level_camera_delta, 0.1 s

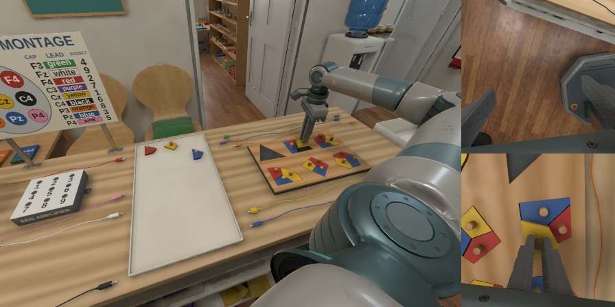R 300 488 653, 0 100 0, -4 0 100, 12. L -530 324 -135, 0 100 0, 71 0 71, 128. Base. Head -45 41. Camera 553, 0 66 75, 100 0 0

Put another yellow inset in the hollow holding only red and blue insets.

R507513499500501500495 L500500500500500500500 B500500500 E500500
